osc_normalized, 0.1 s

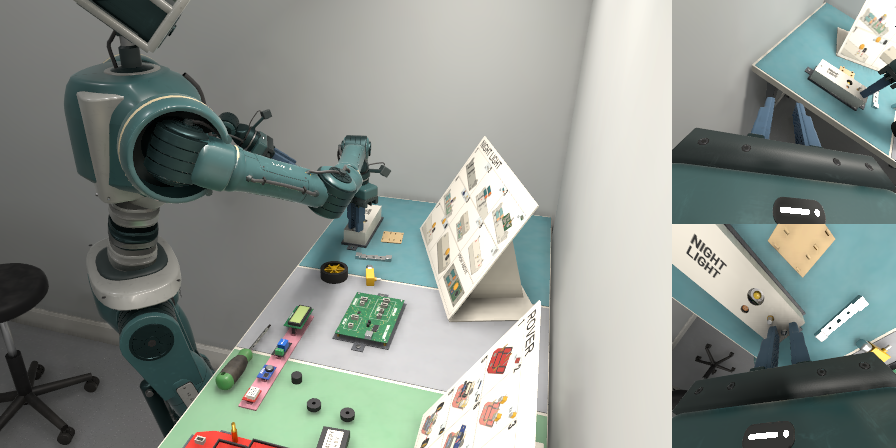R 517 16 54, 0 0 -100, 27 -96 0, 16. L 457 295 139, 77 -29 -57, -34 -94 2, 27. Base. Camera -122 -1173 732, 39 80 -45, 90 -44 -1

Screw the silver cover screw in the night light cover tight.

[-0.004, 0.000, 0.000, 0.000, 0.001, 0.316, 0.71, 0.000, 0.000, 0.000, 0.000, 0.000, 0.000, 0.51, 0.000, 0.000, 0.000]
